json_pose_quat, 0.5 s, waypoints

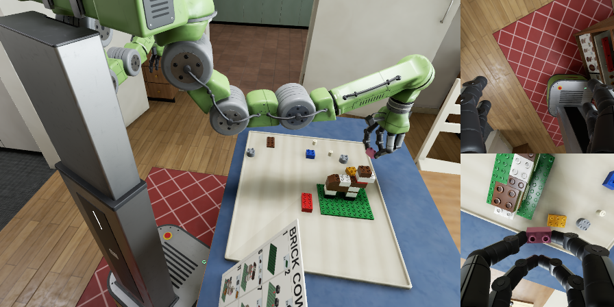R 444 -627 1029, 0 0 -100, 62 78 0, 24, tips 19 -18 146, 18 23 146, -18 6 145, -18 -3 146. L 490 358 997, 0 0 -100, 0 -100 0, 126, tips 18 74 147, 18 -74 147, -18 -74 147, -18 74 147. Base. Camera -371 -637 1580, 62 44 -65, 58 -81 1
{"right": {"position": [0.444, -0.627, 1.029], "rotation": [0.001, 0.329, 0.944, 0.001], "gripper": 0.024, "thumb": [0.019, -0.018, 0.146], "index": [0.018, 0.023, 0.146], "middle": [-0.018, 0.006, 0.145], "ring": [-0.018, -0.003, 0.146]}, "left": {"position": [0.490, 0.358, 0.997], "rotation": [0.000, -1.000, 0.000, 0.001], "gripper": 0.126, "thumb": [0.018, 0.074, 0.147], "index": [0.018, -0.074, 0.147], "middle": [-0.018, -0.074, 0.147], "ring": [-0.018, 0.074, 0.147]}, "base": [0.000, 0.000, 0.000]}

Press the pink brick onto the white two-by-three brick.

{"right": {"position": [0.396, -0.659, 1.019], "rotation": [0.002, 0.490, 0.872, -0.001], "gripper": 0.009, "thumb": [0.019, 0.012, 0.130], "index": [0.018, -0.023, 0.118], "middle": [-0.018, -0.034, 0.113], "ring": [-0.018, 0.038, 0.111]}, "left": {"rotation": [0.000, -1.000, 0.000, 0.000]}, "base": [0.000, 0.000, -0.001]}
